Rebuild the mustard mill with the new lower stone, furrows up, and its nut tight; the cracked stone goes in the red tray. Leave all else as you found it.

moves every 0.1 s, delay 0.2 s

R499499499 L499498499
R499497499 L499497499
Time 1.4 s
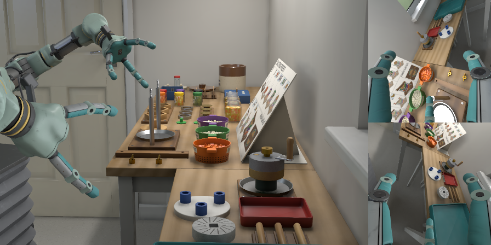C513 R455563462544551574588492453142t500418647i571541647m429541647e394586389 L464549627562548437424516437142t500582647i571459647m429459647e367556659

R499492499e500494500 L499492499e501493500
R499485499e500487500 L499485499e501486500
R498477499e500479500 L499477499e501478500
R498470499e501473500 L498470499e502473500
R498466499e503468500 L498465499e504470500
R499467499e502470500 L498466500e503471500
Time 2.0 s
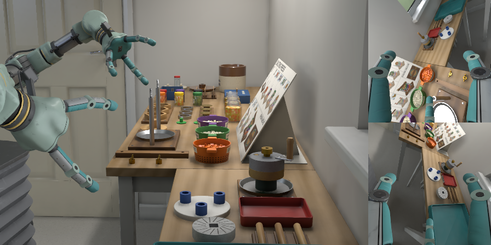C513 R455559462544551574588492453142t500418647i571541647m429541647e394580389 L464545627562548437424516437142t500582647i571459647m429459647e367551659

R499470500e501471500 L499469500e502471500
R499471500e500472501 L499471499e501472500
R499469500e500471500 L499469499e501470500
R498468499e500470500 L498468499e501470500
R498469499e500470500 L498468499e501469500
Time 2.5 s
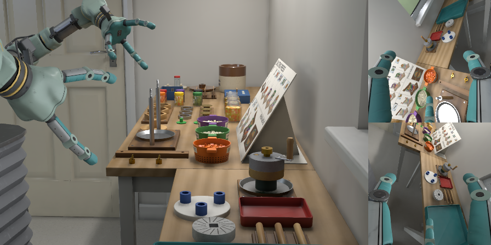C513 R455548462544552574588492453142t500418647i571541647m429541647e395571389 L464534627562548437424516437142t500582647i571459647m429459647e368542659

R498470499e500471500 L498469499e501470500
R499471499e500472501 L499470499e501471500
R499469499e501471501 L499468499e502470500
R499470499e500471501 L499469499e501470500
R499468499e500470500 L499467499e501469500
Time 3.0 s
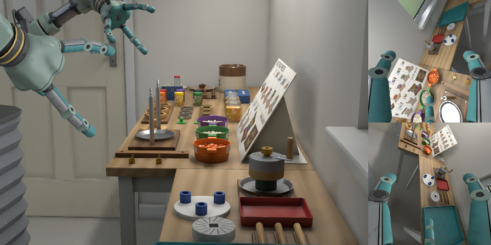C513 R455535462544552574588492453142t500418647i571541647m429541647e395557389 L464521627562548437424516437142t500582647i571459647m429459647e368528659

R499470499e499471500 L498469499e500469500
R498474499e498474500 L498473499e498470500
R498481499e497481501 L498481499e498477500
Re498489501
hold
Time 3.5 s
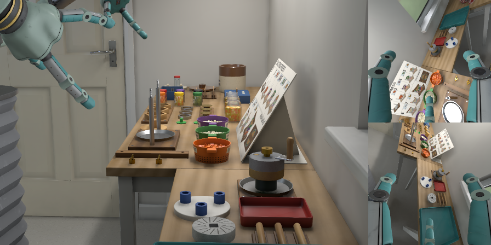C513 R455525462544552574588492453142t500418647i571541647m429541647e395548389 L464511627562548437424516437142t500582647i571459647m429459647e367519659

hold
hold
hold
hold
hold
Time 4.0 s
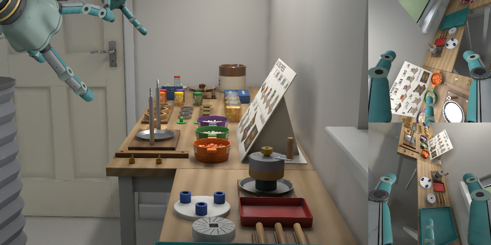C513 R455523462544552574588492453142t500418647i571541647m429541647e394545389 L464509627561548437424516437142t500582647i571459647m429459647e367515659

B504501495
B515502485
B529503470
B541503458
R508502497 B549504449
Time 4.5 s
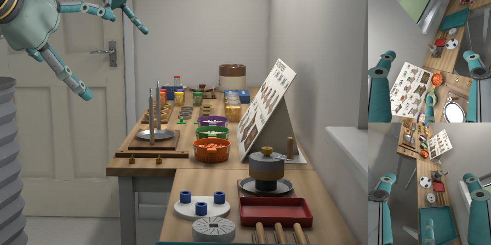C513 R455522460545551573587492452142t500418647i571541647m429541647e394545388 L466508626561547436423516438142t500582647i571459647m429459647e371515659

B553504446
B552504446
B546503452
B537503461
B524502475
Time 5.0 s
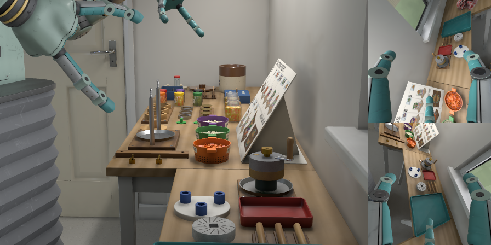C513 R470523439556552565578493438142t500418647i571541647m429541647e395545379 L508509600549548427414515452142t500582647i571459647m429459647e417515649

B510501489
hold
hold
hold
hold
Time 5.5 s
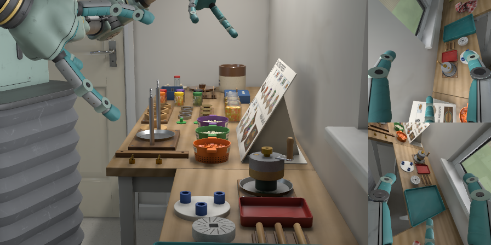C513 R473523429561552560573493432142t500418647i571541647m429541647e394545374 L524508586543548424410516459142t500582647i571459647m429459647e437516642

hold
hold
hold
hold
L496497501
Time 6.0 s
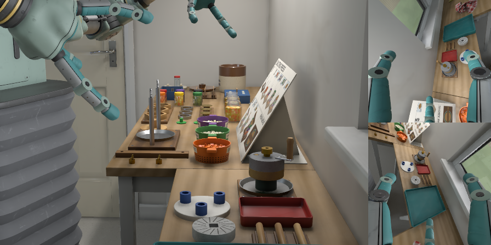C513 R473523429561552560573493432142t500418647i571541647m429541647e395545374 L524509586543548424410516459142t500582647i571459647m429459647e438515642

hold
hold
hold
hold
L498499499
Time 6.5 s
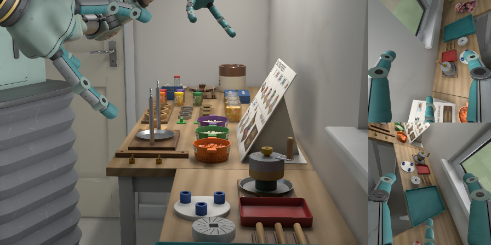C513 R472523429561552560573492432142t500418647i571541647m429541647e395545374 L523508587543548424410516459142t500582647i571459647m429459647e438515642

L500503496502500502500
L503512491505499505500
L509523484508498509500e519497495
L513534478512496513500e525496494
L516543473516494516500e533494491
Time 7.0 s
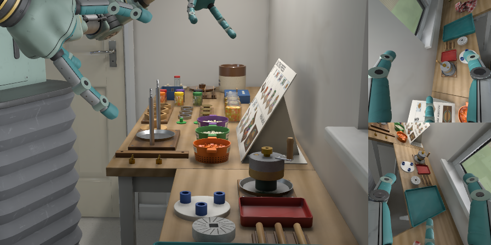C513 R472522429561552560573492432142t500418647i571541647m429541647e395545374 L524510586542551425410514459142t500582647i571459647m429459647e439514642

L518550469520492517500e540492489
L519555467523490516500e545491486
L519557466525489514500e549492482
L519556465526487511500e552493477
L519553465526486507500
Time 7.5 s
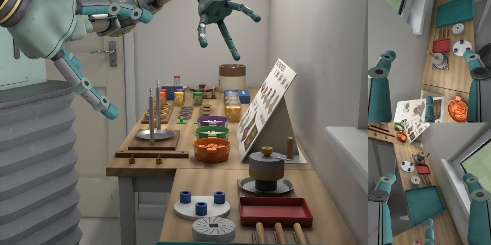C513 R473523429561552560573492432142t500418647i571541647m429541647e395545374 L530527577536572440411506454142t500582647i571459647m429459647e450513639

L519548464525485501500
L518541464523486496500
L516533462520487492500e547497467
L514526462516489489500e543497466
L512520462511490488500e539495467
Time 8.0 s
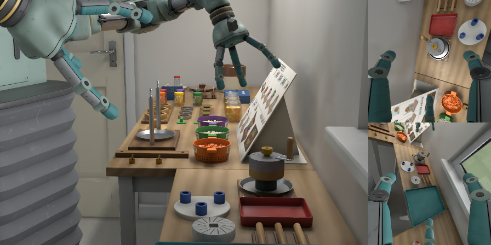C513 R473523429561552560573492432142t500418647i571541647m429541647e395545374 L539550563537590478421518441142t500582647i571459647m429459647e473511627

L510514465508493487500e533498471
L507509469505495488500e527498474
L504506474503496489500e522501478
L502503481501498492500
L500501488
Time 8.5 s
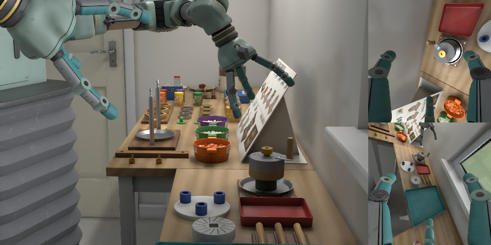C513 R472523429561552560573492432142t500418647i571541647m429541647e395545374 L544557551551586495432537437142t500582647i571459647m429459647e484510618

hold
hold
hold
hold
hold
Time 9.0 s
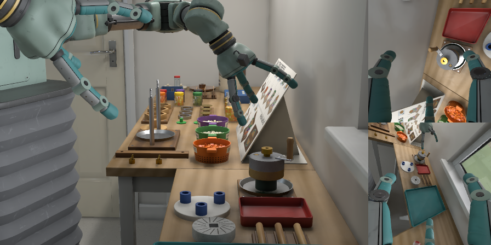C513 R472522429561552560573492432142t500418647i571541647m429541647e395545374 L545558546557582497436542436142t500582647i571459647m429459647e487510614

L499498500
L498497500
hold
hold
hold
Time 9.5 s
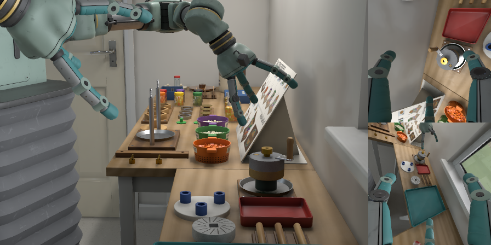C513 R472523429561552560573492432142t500418647i571541647m429541647e395545374 L545558546557582497436542436142t500582647i571459647m429459647e487510614

hold
L502503500500497507500t500492500i493504500m507504500
L506508500499495514500t500488500i489506500m511506500
L508512500499493520500t500489500i490506500m510506500
L509515500499493522500t500491500i491505500m509505500
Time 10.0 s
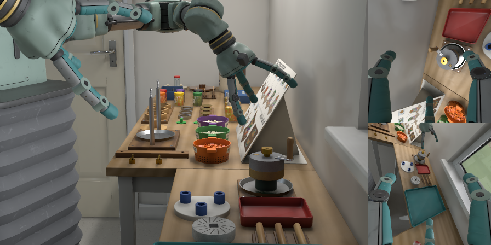C513 R472523429561552560573492432142t500418647i571541647m429541647e395545374 L544558546556583497435542436142t500580647i569460647m431460647e487510614

L507516500499493522500t500494500i490506500m510506500
L506516500499494521500t500495500i490506500m510506500
L504517500499494519500t500495500i491505500m509505500
L503517500499494518500t500493500i490506500m510506500
L502518500499494517500t500492500i490506500m510506500
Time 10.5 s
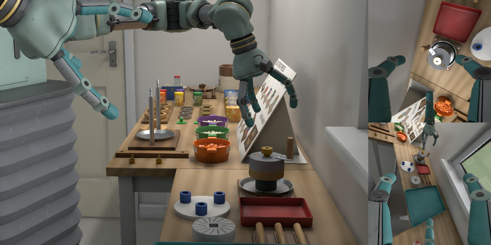C513 R473523429561552560573492432142t500418647i571541647m429541647e395545374 L547565546529596500433520429106t500564647i551470647m449470647e494509606

L502518500499495516500t500492500i490506500m510506500
L501519500499495515500t500492500i490506500m510506500
L501519500499496514500t500492500i490506500m510506500
L500519500t500492500i489506500m511506500
L500518501500498505500t500489500i490506500m510506500
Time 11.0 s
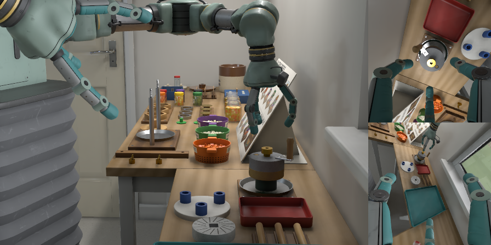C513 R472523429561552560573492432142t500418647i571541647m429541647e395545374 L548573546507600500435504424076t500553647i537479647m463479647e498511599

L499518500t500488500i495503500m505503500
L498518500t500488500i496502500m504502500
L498518500500500500500t500491500
L498518500t500496499i492505498m508505498
L499515500t500496500i496502500m504502500
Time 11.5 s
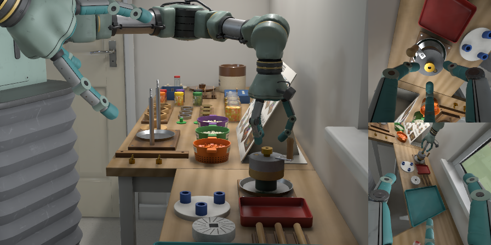C513 R472523429561552560573492432142t500418647i571541647m429541647e395545374 L548580546500600500437500422051t500538647i527484647m473484647e499514597

L499511500t500494500i495503500m505503500
L499507500t500495500i497502500m503502500
Lt500494500i496502500m504502500
Lt500494500i496502500m504502500
Li496502500m504502500
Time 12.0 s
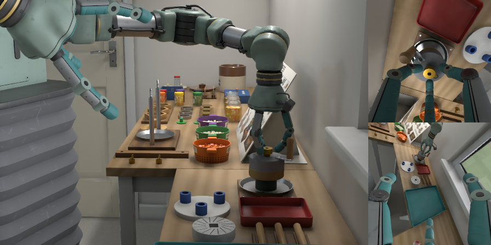C513 R472523429561552560573492432142t500418647i571541647m429541647e395545374 L548586546500600500437500423035t500529647i521488647m479488647e499517597

L499499500t500494500i496503500m504503500
Lt500494500i498501500m500500499
Lt500494500i500500499m500500499
Lt500494500
Lt500494497i491505496m510505496
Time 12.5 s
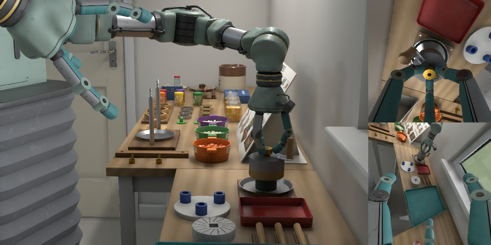C513 R472522429561552560573492432142t500418647i571541647m429541647e395545374 L548587546500600500437500423024t500520647i517490647m482490647e499517597

Lt500489493i482510491m518510491
L499499501500496500500m518511491
L499499501500488500500
L499499501500481500500t500488494i482508491m517510491
L499499500500476500500t500486494i480509490m518511490
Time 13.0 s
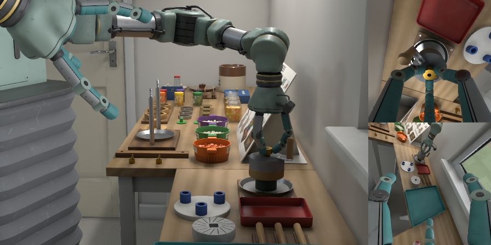C513 R472523429561552560573492432142t500418647i571541647m429541647e395545374 L548587546500600500438500422021t500518646i516492646m484490646e499517597

L499499500500475500500t500484492i477509488m520513488
L499499500500474500500i476507488m520514488
L499499500500472500500m520516488
L499499501500469500500i475504488
L498499501500464500500m519518487
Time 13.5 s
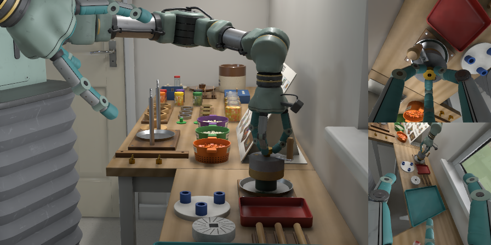C513 R472523429561551560573492432142t500418647i571541647m429541647e395545374 L548587546500600500465500406020t500517645i517495646m485488646e499518597

L498499501500460500500i474501488m518519487
L498499501500457500500i474500488m516521487
L498499500500455500500m514523487
L497499500500455500500i475498488m513524487
L496499499500454500500t500484492i475497489m512526487
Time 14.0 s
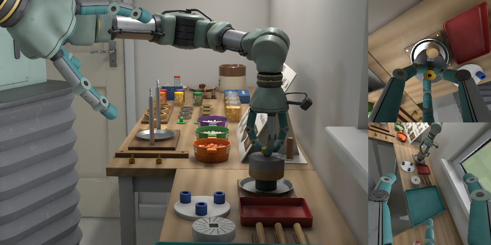C513 R473523429561552560573492432142t500418647i571541647m429541647e395545374 L549587546500600500513500401019t500518645i516497645m488485646e499520597

L496498499500461500500i475496489m512528487
L496499499500474500500
L496499498
Li481501490
Li483503491m520521485
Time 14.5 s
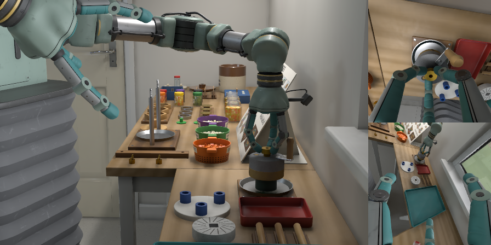C513 R473522429561552560573492432142t500418647i571541647m429541647e395545374 L549587547500600500560500420019t500518646i511491645m481490647e499522597

Li485504492m522519485
L495499496499501499500t500488495i489504495m518513490
L494498497496503494500t500496498i496501498m506505497
L493497497493508489500t500501500i500499500m499500500
L493496497494526488500t500502500i501499500m498500500
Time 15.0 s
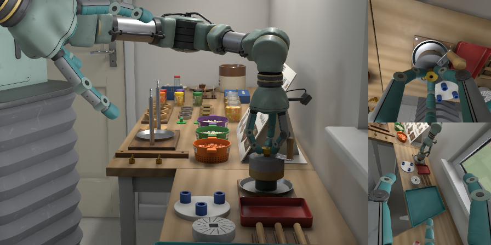C513 R473523429561552560573492432142t500418647i571541647m429541647e394545374 L549587547501600500562500421020t500518646i509490645m479492647e499522597

L494497498498546490500t500503500i501498499m497499500
L497497498503562493500t500503500i501499499m496498500
L498498499507569494500
L500498499508572494500i500501498
L499498499508572495500t500500499
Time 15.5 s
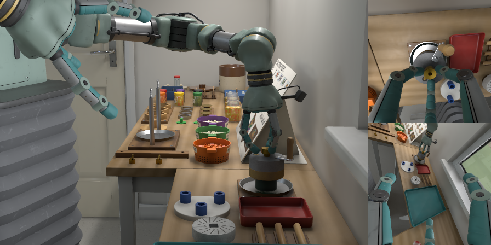C513 R472522429561552560573492432142t500418647i571541647m429541647e394545374 L548587546511599493529490405029t500523646i514486646m476491647e495522604

L499498499508573495500i499501499
L498498500508572495500i499502499
L498498500508573494500
L498499500508572494500i498502500
L498499500508573494500
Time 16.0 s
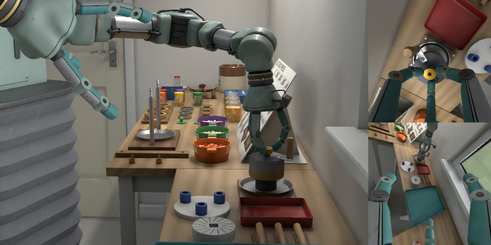C513 R472523429561552560573492432142t500418647i571541647m429541647e395545374 L548586546511599493438501422031t500523645i514486644m474490647e495519603

L499499500508570495500
L499498500508559499500
L499498500508543502500t500499501i505503501m507500499
L499499499506526503500t500498501i506503502m508500499
Lt500497501
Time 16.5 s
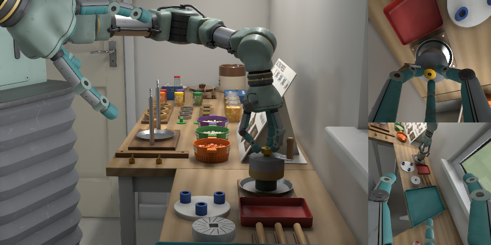C513 R472523429561552560573492432142t500418647i571541647m429541647e395545374 L548587546510599493401511511031t500523645i514486645m474490647e496516602

Lt500496501m506502500
Lt500496500
Lt500499500i499500500m501500500
L499499500t500496498i494503498m505503497
Lt500493497i490505496m509506495
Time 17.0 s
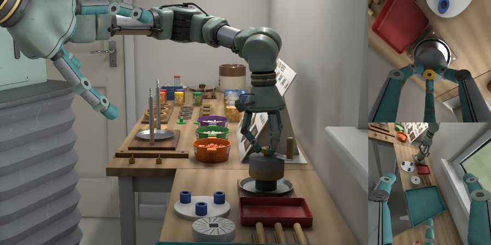C513 R472523429561552560573492432142t500418647i571541647m429541647e395545374 L548587546507600496404508527025t500520647i519489647m482490647e497515601

Lt500491496i489506495m511507494
L499498500499487501500i491505496m510506495
L499498500498465502500t500492496
L499498500496444503500
L499498499496430503500t500493497
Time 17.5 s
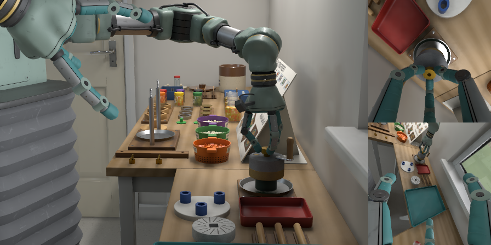C513 R472523429561552560573492432142t500418647i571541647m429541647e395545374 L548587546506600496403507522022t500519646i517491646m484490646e497516601

L499498499495425503500
L499498499495423503500
L499498500495422503500
L499498500495422503500t500492496i491504495m509507495
L499498500495422503500i491504496
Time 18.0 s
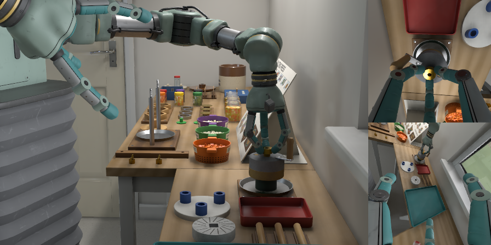C513 R472522429561552560573492432142t500418647i571541647m429541647e395545374 L548587546506600496423502436022t500519646i517491646m484490646e497518601

L499498500495422503500m508506496
L499497499495422503500t500491496i490505496m510507495
L499498500495422503500t500492497i492504497m509506496e501507497
L499498499495421503500t500491496i491504496
L499498500495422503500t500492497i492504496
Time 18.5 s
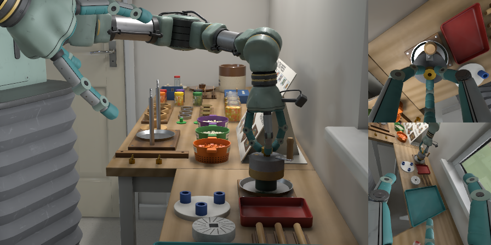C513 R472523429561552560573492432142t500418647i571541647m429541647e395545374 L548587546506600496516495401022t500519646i516491646m483491646e497522601

L499498500495422503500t500492496
L499498500495422503500t500491496i490506495m511508494
L498498500495422503500t500492497i493505497m509506496
L498498500495422503500t500491496i491505496m511507495
L498498500495422503500t500490495i490506495m512508493
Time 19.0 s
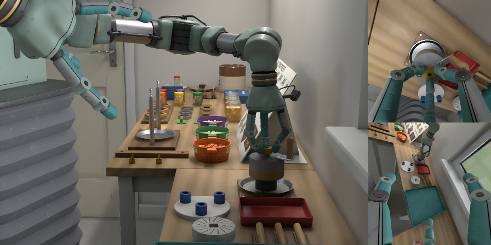C513 R472523429561552560573492432142t500418647i571541647m429541647e394545374 L548587546506600496589493455022t500519646i516490645m483491646e496524601

L499498500495422503500t500491496i491505496m511507494
L499498500495421503500t500490495i490506495m512508493
L499498500495422503500t500489495i488507495m513509493
L499498500495422503500t500492496i493504497m509506495
L499498500495422503500t500491496i491505496m510507494
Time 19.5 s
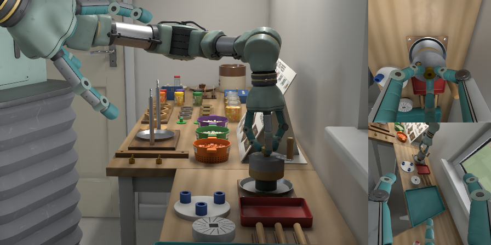C513 R472523429561552560573492432142t500418647i571541647m429541647e394545374 L548587546506600496578498563021t500518646i516491645m483491646e496529600

L499498499495422503500t500490495i490506495m512508493
L499498499495422503500t500489495i488507494m513509492
L499498499495422503500
L499498500495422503500
L499498500495422503500
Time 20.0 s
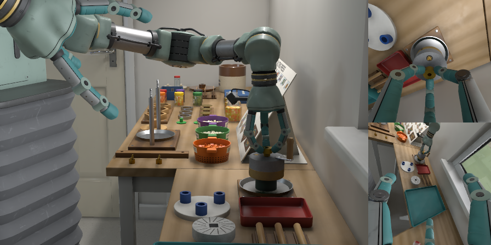C513 R472522429561552560573492432142t500418647i571541647m429541647e394545374 L548587546506600496496504600021t500518646i516491646m484491646e495533599

L499498500495422503500
L499498500496434502500t500490496i489506495m511508494
L499498500497456501500t500489495i488507494m513509493
Lt500491496i490506495m511508494
Lt500490495i488506494m512509493
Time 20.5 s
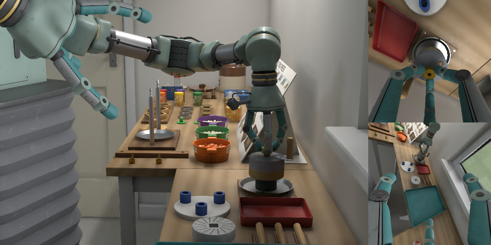C513 R472523429561552560573492432142t500418647i571541647m429541647e394545374 L548586546506600496409507541021t500518646i517491646m484491646e495539597

Lt500493497i492504497m508506496
hold
Lt500494498i494503498m507505497
L498498500499502497500t500498499i498501499m502502499
L498498500498507495500t500501500i501500500m499500500
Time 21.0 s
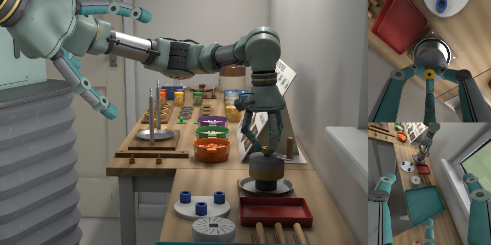C513 R472522429561552560573492432142t500418647i571541647m429541647e394545374 L548586546506600496405507530022t500519646i517491646m483491646e494540597

L498498500499525494500t500502500i502499500m498499500
L498498500502546495500t500503500i503498500m498498500
L498498500505563495500
L499498500507572495500
L499498500508574495500t500501500m498499500
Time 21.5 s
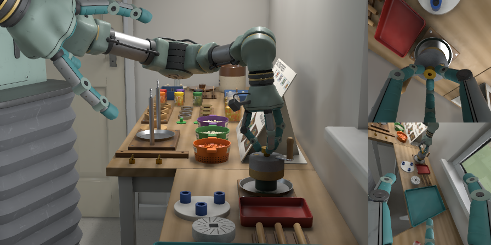C513 R472523429561552560573492432142t500418647i571541647m429541647e394545374 L548586546510599493413512548026t500521646i518490646m481491646e493539600

L499498500508575494500t500502500i501499500m498499500
L499498501508575494500m498499500
L498498500508576495500i501499500m499499500
L498499500508576495500
L499499500508575495500
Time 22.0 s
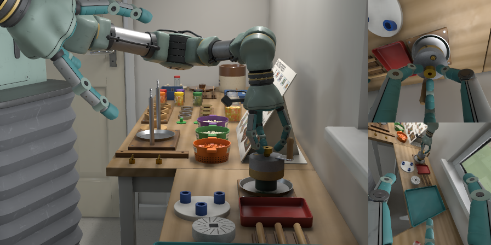C513 R472523429561552560573492432142t500418647i571541647m429541647e394545374 L548586546511599493502507600032t500524646i521488646m479489646e494532602

L499499500508575495500m500499500
L499498500508575495500
L498498500508576495500
L499498500508576494500
L498498500508576494500
